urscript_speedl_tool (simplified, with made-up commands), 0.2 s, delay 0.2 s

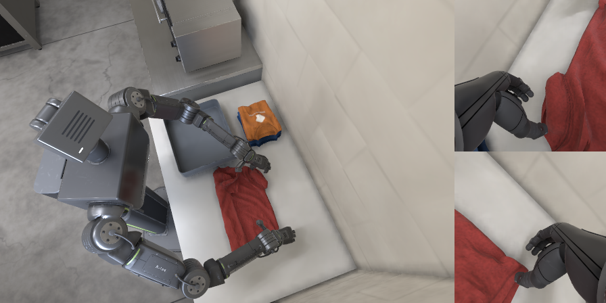R 181 1163 104, -1 100 -1, 94 1 33, 39, tips 12 13 105, 18 65 105, 3 65 105, -10 65 102, -23 67 92. L 94 1153 398, -2 100 0, -98 -2 20, 48, tips 13 -9 105, 17 -69 105, 4 -69 105, -11 -70 102, -23 -72 91. Base. Camera 1208, -5 92 40, 100 5 0

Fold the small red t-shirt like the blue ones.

right: speedl(in_tool([-0.002, 0.002, 0.048, 0.02, 0.01, 0.02]), a=5)
right: rq_move(130)
right: set_thumb([0.000, 0.000, 0.000])
right: set_index([0.000, 0.000, 0.000])
right: set_middle([0.000, 0.000, 0.000])
right: set_ring([0.000, 0.000, 0.000])
right: set_little([0.000, 0.000, 0.000])
left: speedl(in_tool([-0.008, -0.002, 0.069, 0.00, 0.00, 0.00]), a=5)
left: rq_move(103)
left: set_thumb([0.000, 0.000, 0.000])
left: set_index([0.000, 0.000, 0.000])
left: set_middle([0.000, 0.000, 0.000])
left: set_ring([0.000, 0.000, 0.000])
left: set_little([0.000, 0.000, 0.000])
set_base([0.000, 0.000, 0.00])
